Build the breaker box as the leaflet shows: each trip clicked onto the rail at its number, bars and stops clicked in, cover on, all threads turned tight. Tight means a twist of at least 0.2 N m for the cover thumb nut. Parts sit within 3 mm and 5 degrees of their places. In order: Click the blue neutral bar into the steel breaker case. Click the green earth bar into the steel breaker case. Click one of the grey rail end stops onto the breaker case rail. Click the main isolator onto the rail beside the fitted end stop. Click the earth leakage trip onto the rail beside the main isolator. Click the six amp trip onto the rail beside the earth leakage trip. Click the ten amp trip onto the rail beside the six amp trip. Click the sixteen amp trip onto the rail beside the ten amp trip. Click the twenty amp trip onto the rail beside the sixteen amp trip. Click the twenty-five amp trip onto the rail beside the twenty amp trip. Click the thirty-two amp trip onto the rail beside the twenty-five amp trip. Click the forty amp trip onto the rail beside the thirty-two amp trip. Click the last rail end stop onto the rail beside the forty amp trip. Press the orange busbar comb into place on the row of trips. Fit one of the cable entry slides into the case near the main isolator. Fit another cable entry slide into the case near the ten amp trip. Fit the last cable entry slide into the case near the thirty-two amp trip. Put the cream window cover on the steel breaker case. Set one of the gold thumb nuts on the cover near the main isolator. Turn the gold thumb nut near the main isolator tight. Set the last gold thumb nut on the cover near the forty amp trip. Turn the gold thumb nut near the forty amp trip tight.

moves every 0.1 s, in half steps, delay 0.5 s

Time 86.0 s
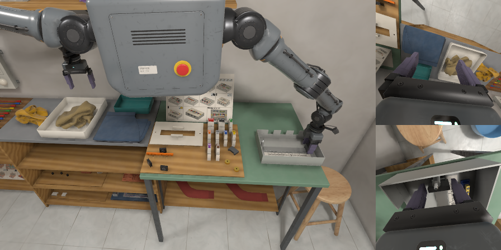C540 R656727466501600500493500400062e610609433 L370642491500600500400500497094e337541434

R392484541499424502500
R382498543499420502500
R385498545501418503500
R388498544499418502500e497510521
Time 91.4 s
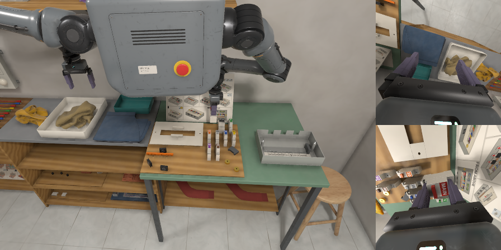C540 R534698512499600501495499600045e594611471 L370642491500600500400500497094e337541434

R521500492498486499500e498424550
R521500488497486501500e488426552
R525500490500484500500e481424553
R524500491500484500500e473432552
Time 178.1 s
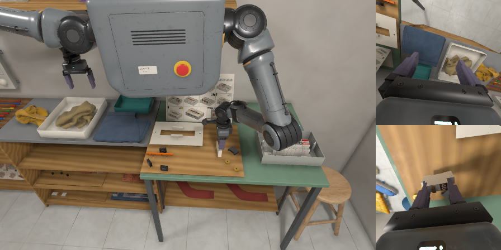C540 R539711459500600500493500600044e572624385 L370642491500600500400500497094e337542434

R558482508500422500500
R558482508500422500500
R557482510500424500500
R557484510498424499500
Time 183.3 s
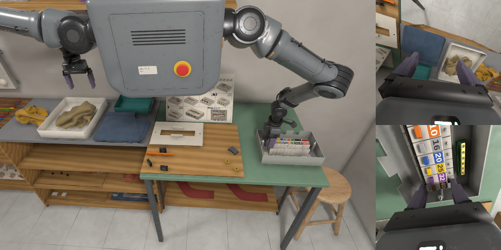C540 R604717469500600500492500400058e618596416 L370642491500600500400500497094e337542434

R389534496488446530500
R412528498488456521500
R439518498490468515500
R470510497494484508500
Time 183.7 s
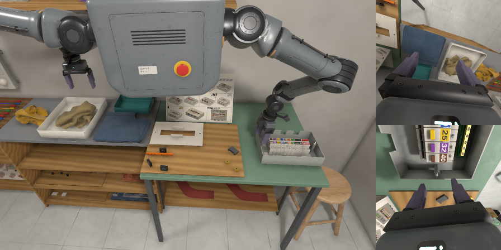C540 R588711469485599496519499402062e619595418 L370642491500600500400500497094e337542434

hold
R500500500
hold
hold
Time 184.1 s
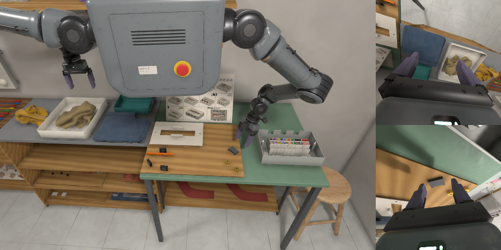C540 R565718469470593479556500417062e609611428 L370642491500600500400500497094e337542434

hold
R492522494
R484544488
R480548486
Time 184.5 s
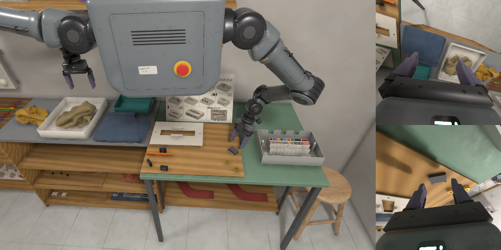C540 R561719469468591475562500421062e606614431 L370642491500600500400500497094e337542434

R486540491
R494524495
R497508496
hold
R500500500502500501460
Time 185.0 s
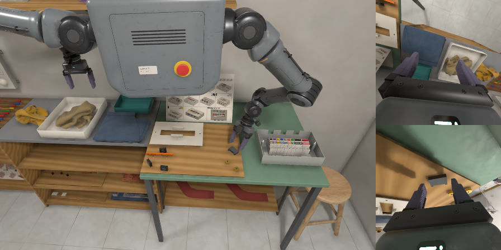C540 R559724467468591474562500421062e604617431 L370642491500600500400500497094e337542434

R500500500502500501460
R500500500500500500460
hold
R500500500500500500460
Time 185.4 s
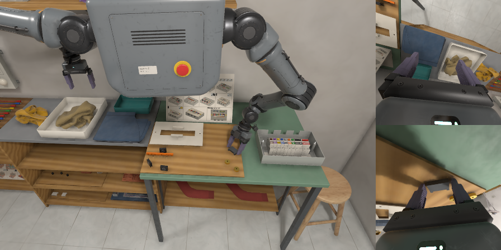C540 R557730466468591475562500421062e601619431 L370642491500600500400500497094e337542434

R500500500500500500490
R500500500500500500490
R500500500500500500490
hold
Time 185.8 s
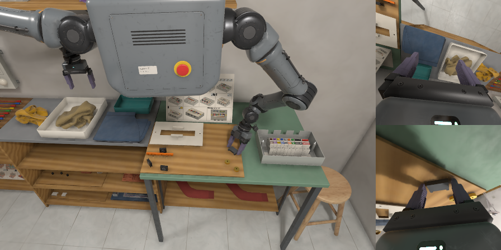C540 R557730466468591475562500421057e601619431 L370642491500600500400500497094e337542434

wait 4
R501472503505496494500
R505448504514490485500
R511462510528478469500
R510488516542468458500
R503498517543470461500e510486460
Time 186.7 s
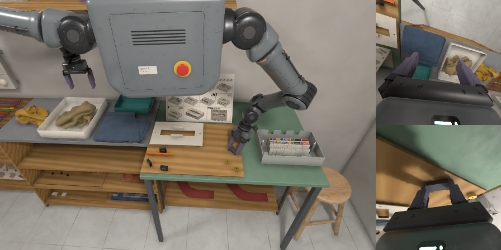C540 R557730466468591475562500421049e601619431 L370642491500600500400500497094e337542434

R505498513537476469500e504492455
R507498514534478474500e507488466
R505496513534478476500
R505496513533480478500
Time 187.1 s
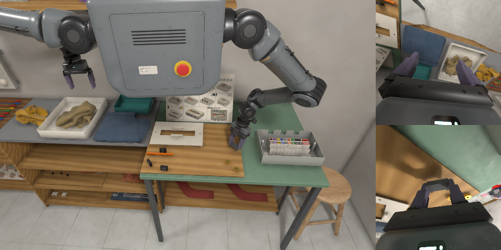C540 R559723468486598487571501430049e607614427 L371642491500600500400500497094e337542434

R506498512533482482500
R505498513533482482500
R503498512537478482500e476528495
R501500516545474479500e459542474
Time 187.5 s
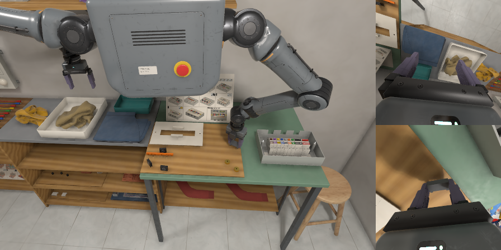C540 R560722471508599514583501444049e608611420 L370642491500600500400500497094e337542434

R502498519552472478500e449548467
R501496521561468478500
R498492523569464482500
R494498517560468486500
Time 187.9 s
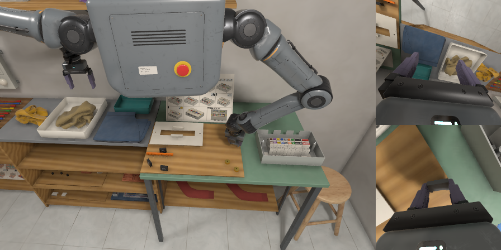C540 R560721474517591539590501457049e609611421 L370642491500600500400500497094e337542434

R493510510544476492500
R495512506524486496500
R496506503510496498500
hold
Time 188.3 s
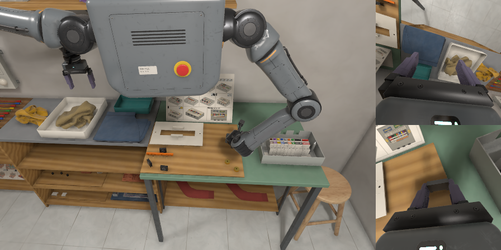C540 R560721478516565575598501478049e600620415 L370642491500600500400500497094e337542434

hold
R501512498498498499500
R501524498496498498500
R498524499
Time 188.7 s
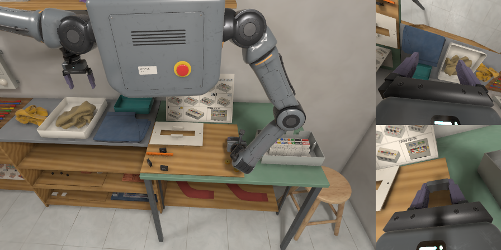C540 R559722480506541591600500494049e588628413 L370642491500600500400500497094e337542434

R497516501
R500508500
hold
hold
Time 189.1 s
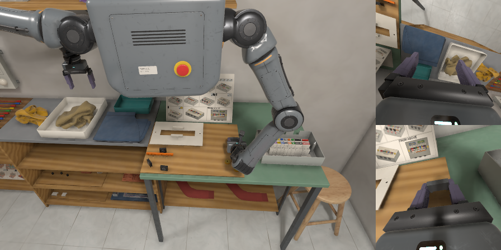C540 R559724480506541591600500494049e587629413 L370642491500600500400500497094e337542434

R501502498498500499513
hold
hold
hold
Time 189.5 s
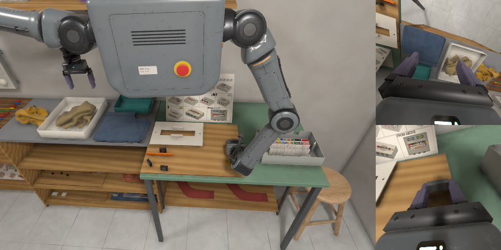C540 R559727480506542591600500494049e584631413 L370642491500600500400500497094e337542434

hold
R500500500
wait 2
R499478484
R498456468497500501500
R501452474481500502500
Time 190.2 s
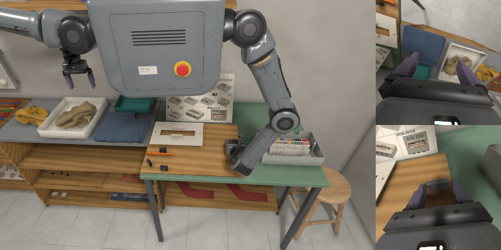C540 R559727479506542590600499494062e584631413 L370642491500600500400500497094e337542434

R502456496463500503500
R503474512447500504500
R499496511435500507500
R497502507437498506500e566432562
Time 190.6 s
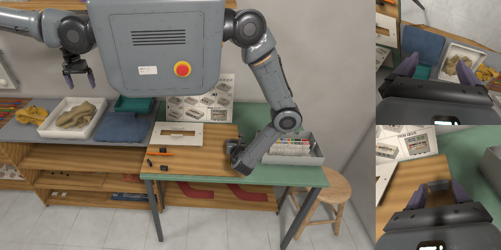C540 R559724477506543590600499494062e586629412 L370642491500600500400500497094e337542434

R497500505447498504500e550442563
R501502503452500504500
R501502503456500504500
R503500504459500503500
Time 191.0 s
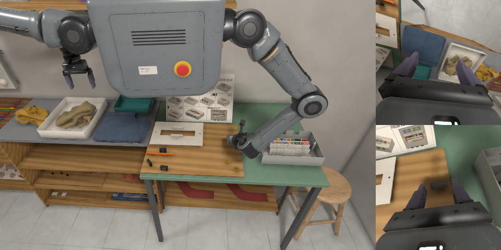C540 R559717476505569572600500494062e603616416 L370642491500600500400500497094e337542434

R501500503459500503500
R503498504459500503500
R504498502461500503500
R504498502463502503500
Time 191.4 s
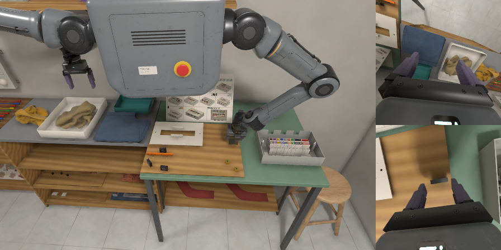C540 R558717477502591541600500494062e614604428 L370642491500600500400500497094e337542434

R502500501478502500500
hold
R501502498
hold
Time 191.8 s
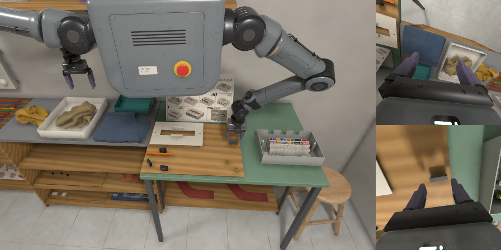C540 R558716477500599513600500495062e615602435 L370642491500600500400500497094e337542434

hold
hold
R499524497
R499548497498500499500
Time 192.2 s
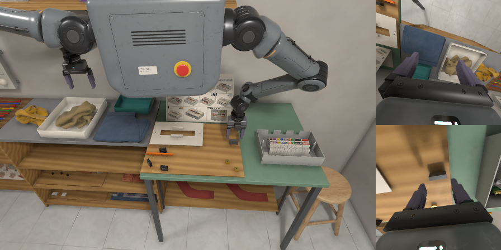C540 R559716477500600500600500494062e612605440 L370642491500600500400500497094e337542434

R497554496
R499544502
R502526501
R500508500
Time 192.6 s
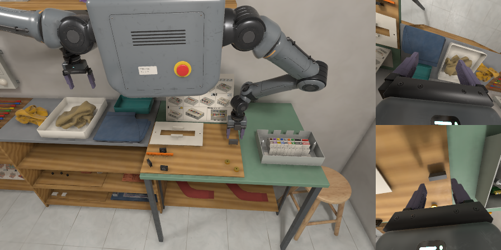C540 R559716478500600500600500494062e612605440 L370642491500600500400500497094e337542434

hold
R500498500500502500460
R500500500500502500460
R500500500500500500460
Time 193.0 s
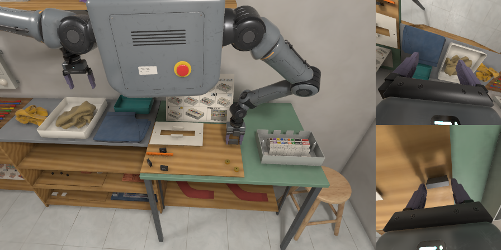C540 R559727477500600499600500494062e608611440 L370642491500600500400500497094e337542434

hold
R500500500500500500460
R500500500500500500490
R500500500500500500490
R500500500500500500490
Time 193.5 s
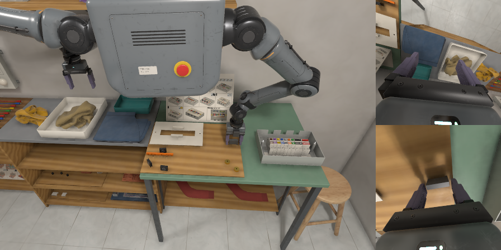C540 R559727477500600499600500493062e608611440 L370642491500600500400500497094e337542434

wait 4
R504470500500504500500
R512444499500514500500
R537446493500538500500
R554460488499562502500
R564466486499572502500
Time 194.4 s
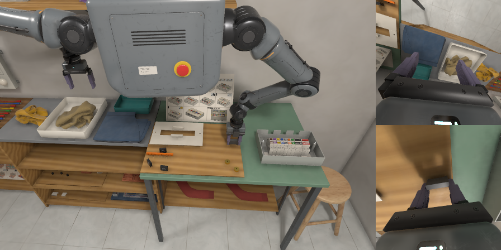C540 R559727477500600499600500494049e608611440 L370642491500600500400500497094e337542434

R566466487500574500500
R564468486498574499500
R564470486499574502500
R565476489499574502500
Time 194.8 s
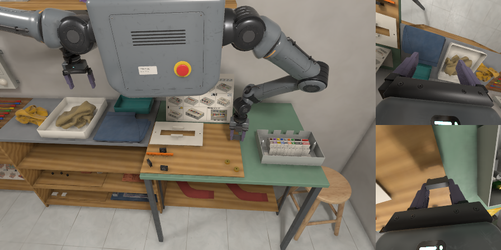C540 R564718476500600499596500473049e613605439 L370642491500600500400500497094e337542434

R565482489500572500500
R563488488500572500500
R561494487500570500500
R551498491500556500500
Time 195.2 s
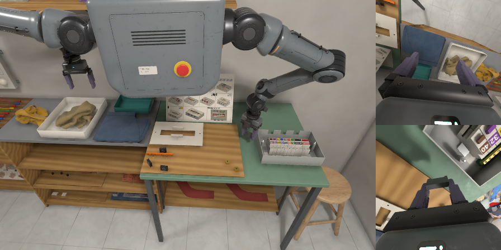C540 R578710473499600499567500426049e620593434 L370642491500600500400500497094e337542434

R536500495500540500500
R519500498500522500500
hold
hold
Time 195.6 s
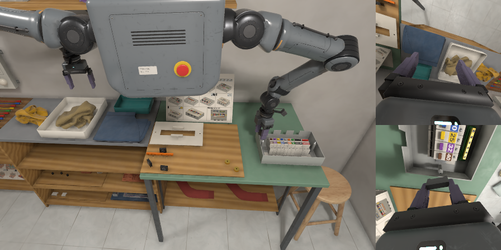C540 R592707471498600500518500402049e625581432 L370642491500600500400500497094e337542434

hold
hold
R498532499
R500566500499500502500
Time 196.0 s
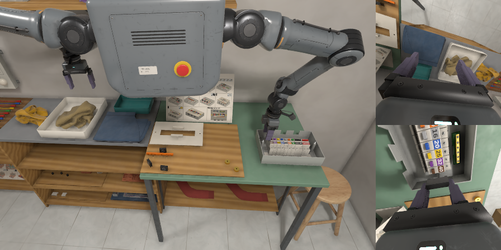C540 R599707470498600501492500400049e626576432 L370642491500600500400500497094e337542434

R498580499
R502574501
R504556500
R503538499
R504528502
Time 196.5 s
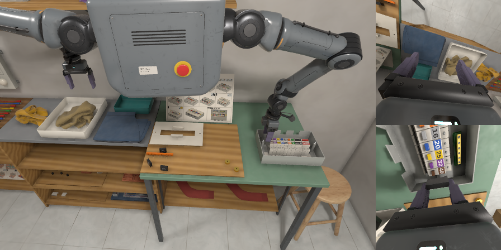C540 R599711470498600500492500400049e625579432 L371642491500600500400500497094e337542434

R500524500
R500518500
R500520500
hold
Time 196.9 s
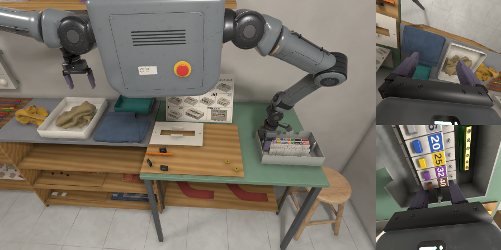C540 R599726470497600500492500400049e620594430 L370642491500600500400500497094e337542434

hold
R500506500
R500496500
R500494500
hold
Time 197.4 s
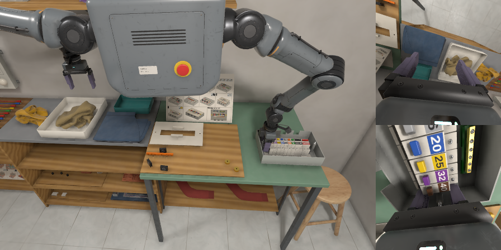C540 R600728470498600500492500400049e618597430 L371642491500600500400500497094e337542434

hold
hold
R500494500499500502513
hold
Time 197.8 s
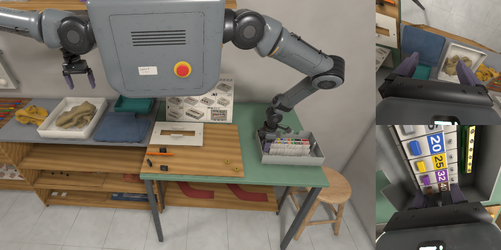C540 R600728470498600500492500400049e619596430 L370642491500600500400500497094e337543434

hold
hold
hold
R500496500500500500500
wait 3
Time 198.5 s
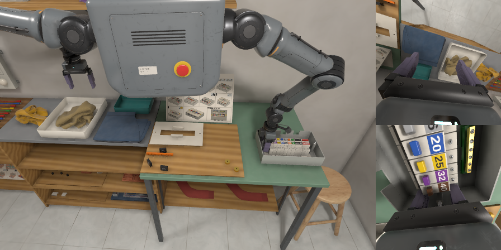C540 R600728470498600500492500400049e619596430 L370642491500600500400500497094e337542434

R500466500
R496432500500502500500
R478416500500516500500
R443424495499534502460
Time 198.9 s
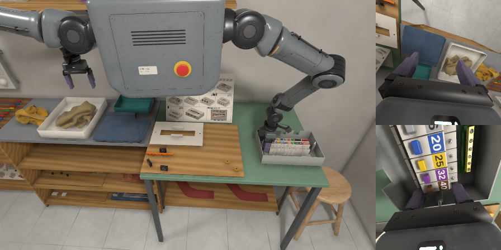C540 R599727470498600500492500400062e619596430 L370642491500600500400500497094e337542434

R408456494500554500500
R386490492500568500500
R373506493499574502500
R375508494497576501500
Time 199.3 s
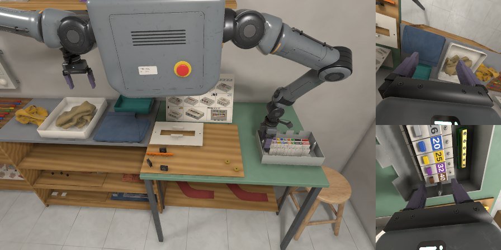C540 R599717470498600500490500400062e622589430 L371642491500600500400500497094e337542434

R375508494498576499500
R375508494500574500500
R375506492500574500500
R377506493500576500500
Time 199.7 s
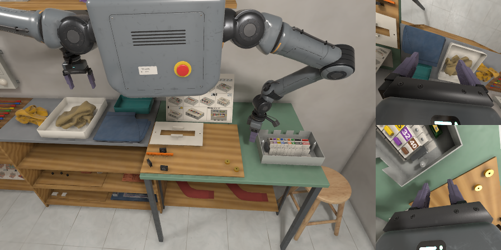C540 R578710468498600501450500414038e623587429 L370642491500600500400500497094e337542434

R376506494500576500500
R377508493497574501500
R377506493499574502500
R377506493500574500500
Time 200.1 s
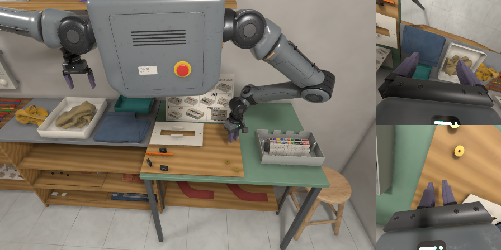C540 R551711467499600501411499455022e612607425 L370642491500600500400500497094e337542434

R377506493500574500500e418540501
R376506494500574500500e429532524
R378506495500574500500e432528536
R377506493500574500500
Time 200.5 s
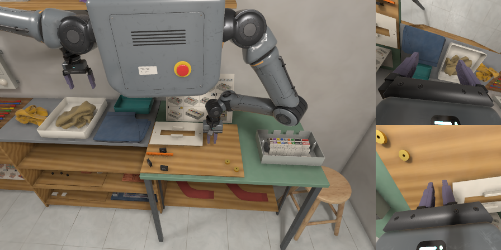C540 R523713465499600501401499510022e591627419 L370642491500600500400500497094e337542434

R377506493500574500500
R377506493501574503500
R377504493501574503500
R382504492501570503500
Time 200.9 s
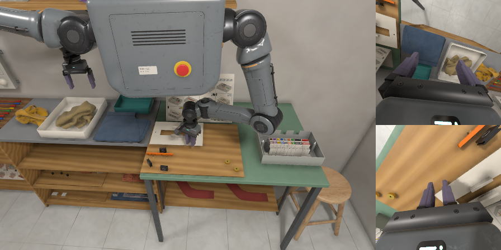C540 R496714464500600501422500563022e571637417 L370642491500600500400500497094e337542434

R403504494502558501500e410498513
R433502497500540500500e428496501
R466502497500520500500e461496497
R491500500502506501500
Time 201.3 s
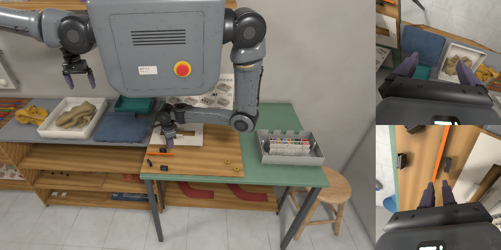C540 R469716462500600501468500595022e553642426 L370642491500600500400500497094e337542434

hold
hold
R503518499499500502500
R504536497497500501500
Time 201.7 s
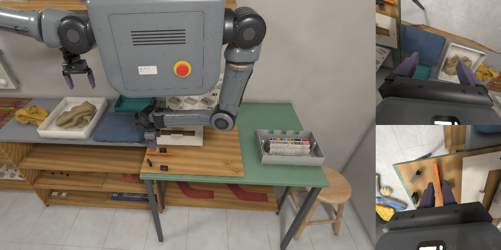C540 R450716461500600500506500600022e534642429 L370642491500600500400500497094e337542434

R502540496
R501536498
R500532500
R500528500
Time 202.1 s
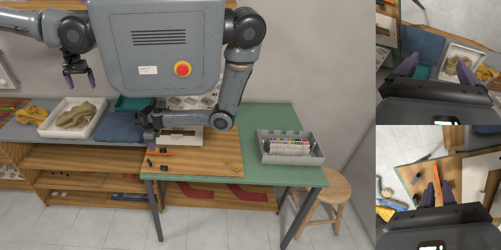C540 R450717461500600501507499600022e532642429 L370642491500600500400500497094e337542434

R500516500
hold
hold
R499500502500500500478
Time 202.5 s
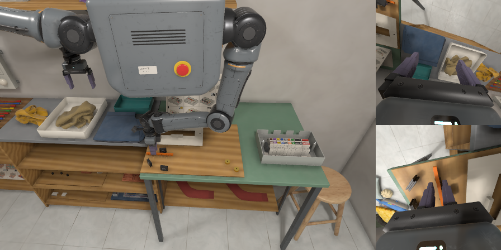C540 R451725460500600500507500600022e530642427 L370642491500600500400500497094e337542434

hold
hold
hold
hold
hold
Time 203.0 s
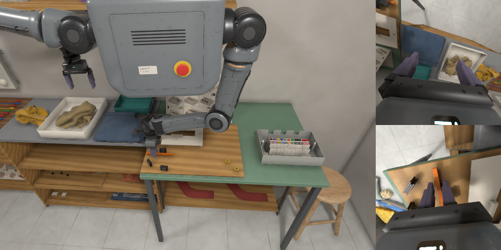C540 R451728460500600500507500600022e529641427 L370642491500600500400500497094e337542434

hold
hold
R501466498
R509436500
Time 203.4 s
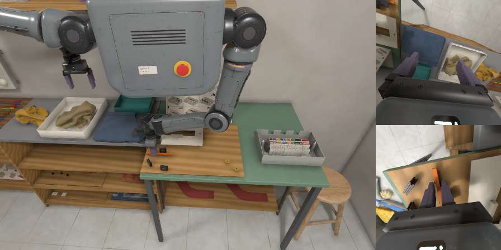C540 R451728460500600500507500600011e528641427 L370642491500600500400500497094e337542434

R547440504496500500500
R589462509491500500500
R615480510489500499500
R621488511489500499500
R620492513491500500500
